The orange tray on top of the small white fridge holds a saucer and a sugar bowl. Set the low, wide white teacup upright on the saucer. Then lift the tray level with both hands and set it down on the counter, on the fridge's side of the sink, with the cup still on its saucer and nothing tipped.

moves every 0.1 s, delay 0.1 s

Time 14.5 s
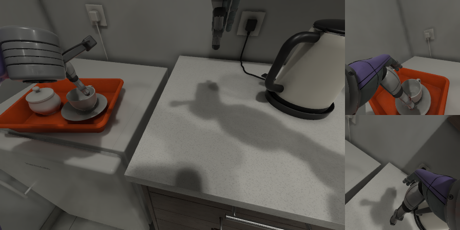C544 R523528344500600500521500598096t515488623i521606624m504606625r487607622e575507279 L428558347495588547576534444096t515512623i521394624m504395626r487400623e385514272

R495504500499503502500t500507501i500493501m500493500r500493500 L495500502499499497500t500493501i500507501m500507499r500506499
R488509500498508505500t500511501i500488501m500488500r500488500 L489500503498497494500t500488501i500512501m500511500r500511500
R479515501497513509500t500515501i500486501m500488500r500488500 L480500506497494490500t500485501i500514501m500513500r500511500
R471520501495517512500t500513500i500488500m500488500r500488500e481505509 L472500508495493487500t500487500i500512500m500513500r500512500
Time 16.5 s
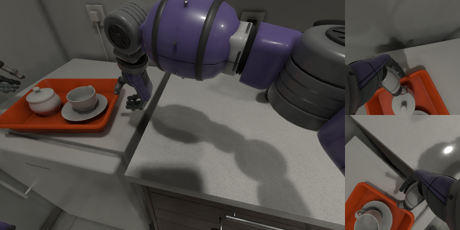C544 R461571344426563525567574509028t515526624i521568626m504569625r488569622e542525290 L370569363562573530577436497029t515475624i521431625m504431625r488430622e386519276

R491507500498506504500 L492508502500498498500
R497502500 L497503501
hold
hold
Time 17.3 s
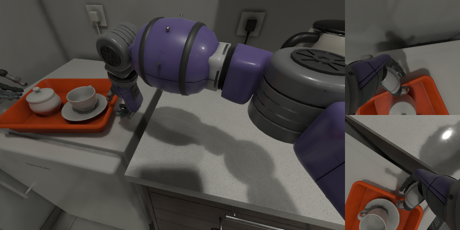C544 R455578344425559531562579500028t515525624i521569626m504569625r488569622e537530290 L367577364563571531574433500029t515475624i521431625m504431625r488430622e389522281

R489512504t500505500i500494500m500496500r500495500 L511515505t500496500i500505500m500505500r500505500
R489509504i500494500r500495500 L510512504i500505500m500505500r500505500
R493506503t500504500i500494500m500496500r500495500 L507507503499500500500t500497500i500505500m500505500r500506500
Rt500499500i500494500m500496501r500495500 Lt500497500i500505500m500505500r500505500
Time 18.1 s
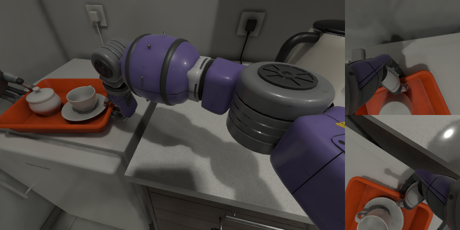C544 R449584346425558531561579500016t515528624i521557626m504561626r488559622e530534289 L373584366563571531574433500013t515469624i521441626m504441625r488441622e390524282

Rm500495500r500494500 Lt500496500i500506500m500505500r500506500
Ri500497499m500494499r500499499 Lt500496500i500506500m500505500r500501499
Rt501504500i500497499m500499500r500497499 Lt499500500i500502500m500501500r500502499
Rt501510498i500494498m500498499r500497499 Lt500493498i499503498m500502498r500504498
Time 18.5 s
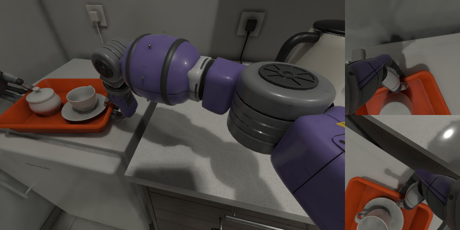C544 R450584346425558531562579500010t515528624i521551626m504555626r487555623e530534289 L373584366563571531575433500004t515466624i521447626m504446626r487445623e390524282

Rt501509498r500499500 Lt501487495i499506496m500504497r500503499
Rt501508498r501498499 Lt502483494i499507496m500505497r501503499
Rt501510498i499494498m500496499r501497499 Lr501503499
Rt501511497m500496498 Lt502483495i500508497m501507498
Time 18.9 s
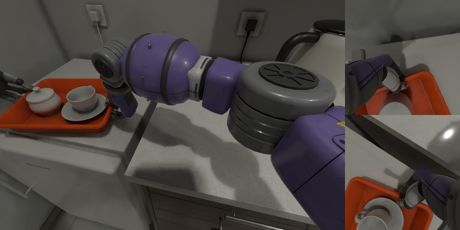C544 R450584346425559531562579500006t515531624i522549625m504554626r487555622e530534288 L373584366563571530575434500002t515465624i520450625m504446625r487445622e390524282

Rt501512497i499493497r500498499
Rt502514496m500495498r500497499 Li500507497
Lt502483494m500507497r500504498
Rt502516496i499492497
Rt502517495m501494497
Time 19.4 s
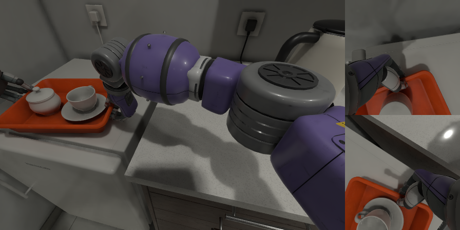C544 R450584346425559531562579500005t515531624i522548625m504554626r487555622e530534289 L373584366563572530575434500001t515464624i521450625m505446626r487445622e390524282

R499498500t502518494i498491496 L501499500
R499490500 L501491500
R499480500 L500480500
R500469500t503517495i499490496r501495498 L501469499
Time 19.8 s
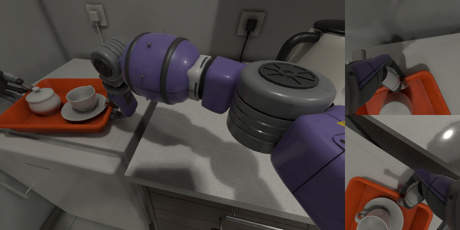C544 R450582346425559531562578500005t514532624i521548625m504554626r487555622e530533288 L373583366563572530575434500001t515464624i521450625m504446626r487445622e390523281

R501463499 L502463498
R507461497 L507460497i499506498m500508496
R515464493 L516463496
R529474487500502501500e538481503 L531474493500502498500e489495483
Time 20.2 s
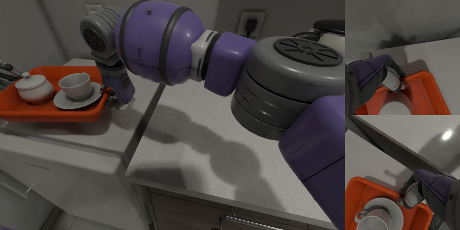C544 R451569346425559531562578500005t515531624i522548625m504554625r488554622e531526288 L374569366563572531575434500001t515464624i521450625m504445626r487445622e390518280

R541486481500504501500e551481501 L544486490500504498500e487499481
R548495477500505501500e557486497 L552494489500505499500e488501482
R549498476500505501500 L555497488500505499500e491502487
R550499476499505501500 L555498488500504498500t503484494m501509495
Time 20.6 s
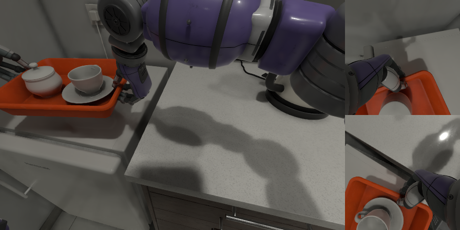C544 R466561339427559535562579498005t515531624i522548625m504554625r488554622e550518288 L390562363564572528575434497001t514464624i521450625m503445626r487445622e385516273

R551500475499505500500 L556499487499504498500
R550499476500505500500e551507485 L556499488499505498500
R549499476500504501500e549506481 L555499488500505499500
R549500477499504501500 L554499488500504499500
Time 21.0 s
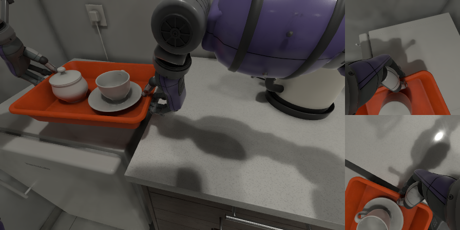C544 R487561329430559540562578494005t515531624i522548625m504554625r488554622e572518283 L413562358566571524575434492001t515463624i521449625m503445626r487445622e383516270

R549500476499505501500t504518494m500495498r500497498 L554498487499504498500
R549500476500505500500 L555499487499505498500
R549500476500505500500 L555499488499505499500
R549500476500505501500 L556499488499504499500
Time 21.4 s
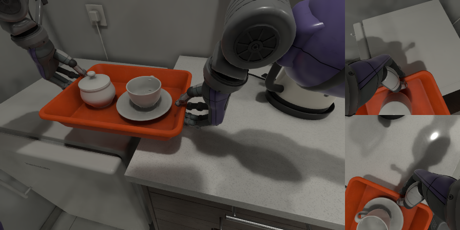C544 R508561319432559544561578490005t515531624i522548625m504554625r488554621e591519273 L436562353567571519574434487001t515464624i521449625m503445626r487445622e386512273

R550500476500505501500 L556499487500504498500e517488517
R550500476500505501500 L556499487500504498500e519489518
R548499477500505501500r500498499 L555499488500504499500e524487520
R548500477499504500500 L555498488499504499500
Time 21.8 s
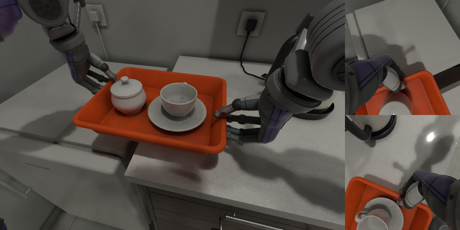C544 R529562310435558548560579486005t515531624i522548625m504554625r487554621e608522256 L459562348568571515573434482001t515464624i521449625m503445626r487445622e394507281

R548499477500504500500e525506446 L555498488499505498500
R546500478500505501500e521506444 L553499489500504498500t503484494m501510495
R543501479500505501500e515507447 L549500489500504499500
R535504482500504501500e510508455 L541502491499503499500
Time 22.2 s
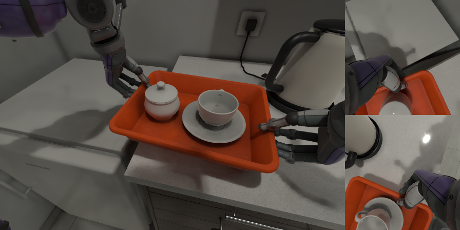C544 R549561300438559552559579482005t515531624i522548625m504554625r487554621e619524233 L482562343569571510571434477001t515463624i521449625m503445626r487445622e406500289

R527506486500503500500e506506465 L532504494499503498500
R517509492 L520508496
R510512496 L511511497
R504509499 L505507498
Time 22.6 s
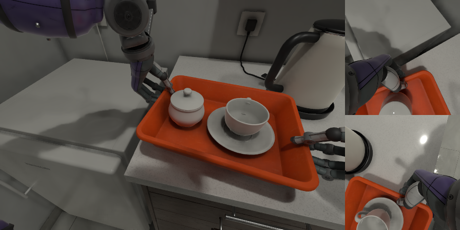C544 R561563295440559554559578480005t515531624i522548625m504554625r487554621e622527218 L495564340570571507570434475001t515464624i521449625m503445626r487445622e416498295

hold
hold
hold
R499501501 L499500501i499506498m501511494
R499503501t504518494r500499500 L499502501
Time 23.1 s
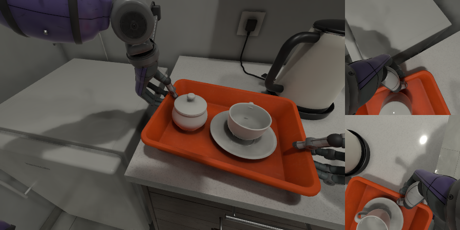C544 R563566294441559554559578479005t515531624i522548625m504554625r487554621e622528216 L497567339570571507570434475001t515464624i521449625m503445626r487445622e417498295

R499505500 L499504500
R499506500 L500505500
R499506500 L500505500
R499506500 L500504501
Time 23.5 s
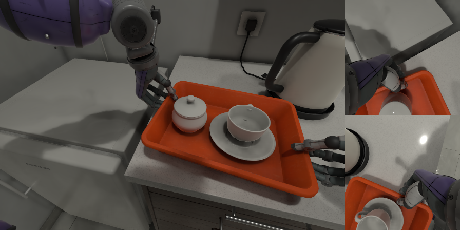C544 R563568294440559554559578479005t515531624i522548625m504554625r487554621e622528216 L497568339570571507570433475001t515464624i521449625m503445626r487445622e418499296

R499498500 L499498500500500500500
Lt504482494i500504498r501503499
hold
hold
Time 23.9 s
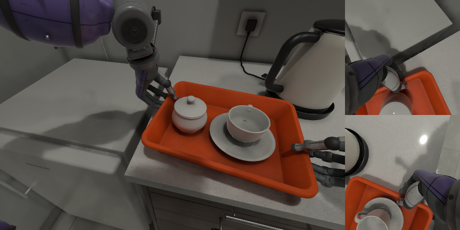C544 R563568294440559554559578479005t515531624i522548625m504554625r487554621e622529216 L497569339570572507571434474001t515464624i521450625m503446625r487446622e418499296

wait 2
R499500501 L500500501
R498502501t503514496i498493497m500497499 L500502501499499498500t502487496i499504499m501508496r500502499
Rt501505499i499497499m500499500 Lt501496499i500501500m501503499r500501500
Rt500499500i501500500m500501500r500501500 L500502501t500501500i500499500m500499500r500499500
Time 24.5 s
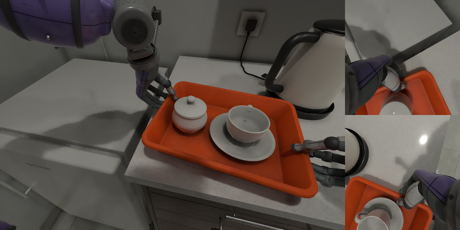C544 R563569294441559554559578479005t515531624i522548625m504554625r487554621e622529216 L497569339570571507570434474001t515464624i521450625m503446625r487446622e418499296

Rt500499500i501501500r500502500 L500502501i500498500m500498500r500498500
Rt500498500i500502501m500502500r500503500 Lt500501500i500498500m499497500r500498500
R499501501t500497500m500503500r500503500 Lt500502500i500497500m500497500r500497500
Rt500495500i500507500m500507500r500507500 Lt500505500i500492500m500493500r500493500
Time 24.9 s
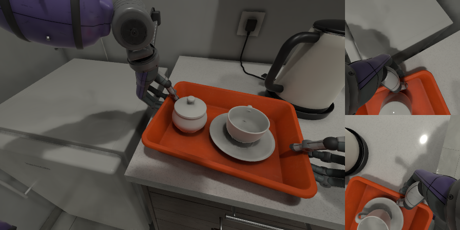C544 R563569294440559555558578479008t515529624i522549625m504555625r487556621e622529216 L498569339571571507570433475005t515466624i521447625m503444625r487443622e417499296

Rt500495500i500513498m500509500r500508500 Lt500506500i500487499m500492500r500490500
Rt500498500i500519498m500507500 Lt500504500i500490500m501494500r500493500
Rt500502500i499514499 Lr500497500
Rt500504500i499505501
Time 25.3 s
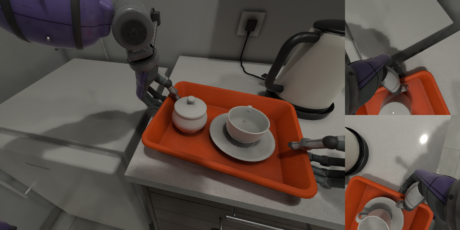C544 R562569294440559555558579479023t515524624i522561624m504564625r487564621e622529216 L497569339571570507569433475020t515471624i521436625m503436625r487434622e417499296

Rt500504500i500498501
Ri500497501
hold
hold
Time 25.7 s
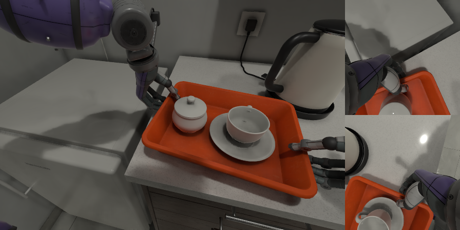C544 R562569294440559555558579479021t515529624i521565625m504565625r487565621e622529216 L497569339571570507570433475021t515472624i521435625m504435625r487434622e417499296

R504496496t500497500i500503500m500503500r500503500 L495495500t500503500i500498500m500497500r500498500
R508491492t500495500i500505500m500505500r500505500 L490489499t500505500i500495500m500495500r500495500
R509486489 L488484497
R507482489t500498500i500502500m500502500 L488481495t500502500i500498500m500498500r500498500
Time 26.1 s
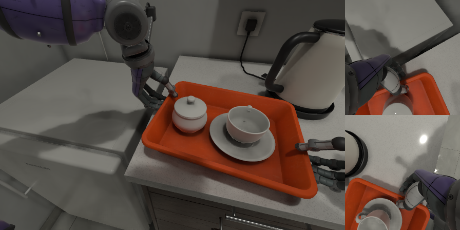C544 R565566292440559555558579479028t515525624i521568625m504568625r487569621e622529214 L495566339571570507570433475028t515475624i521432625m504432625r487431622e415499295

R504475488t500494500i500506500m500506500r501506500 L490474492t500506500i500495500m500494500r500495500
R501468485t500489500i500511500m500511500r501511500 L490467489t500511500i500490500m500489500r500490500
R500465484t500485500i500515500m500515500r500515500 L491464488t500515500i500485500m500485500r500485500
R499465485 L492464488
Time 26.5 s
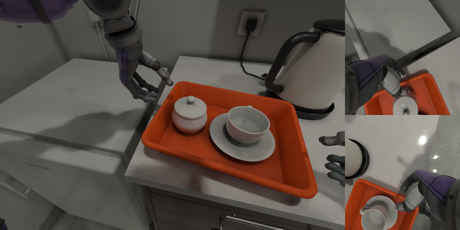C544 R566555286440559555558579479044t515517624i521577625m504577625r488577622e622527209 L490554335571570507569433475044t515483624i521424625m504423625r487423622e410495290

R499472489 L494472490e493494490
R499481492r500502500 L495480493e495497494
R500491496 L497491497e497499497
R500497499
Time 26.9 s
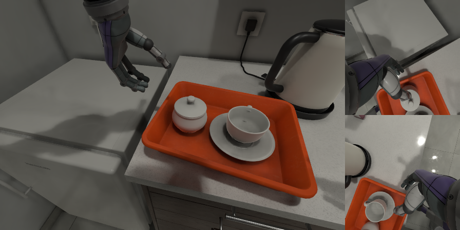C544 R566545282440559555558578479061t515509624i521585625m504585625r487586622e622525208 L488544332571571507570433475061t515491624i521415625m504415625r487414622e407492285

hold
hold
hold
hold
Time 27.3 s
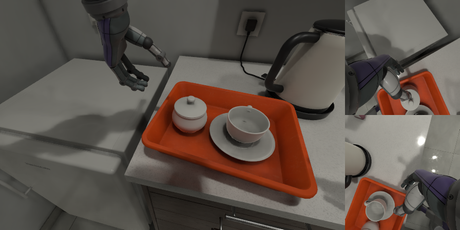C544 R566544282440559555558579479062t515508624i521585625m504585625r487586622e622525208 L487544332571570507570433475061t515491624i521415625m504415625r487414622e407492285

hold
hold
hold
hold
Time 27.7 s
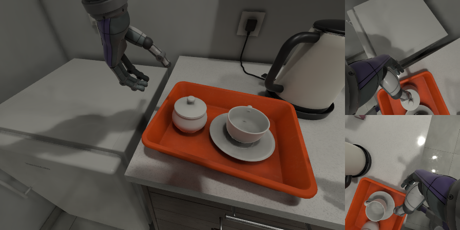C544 R566544282440559555558579479062t515508624i521585625m504585625r487586622e622525208 L487544332571570507570433475061t515491624i521415625m504415625r487414622e407492285

done
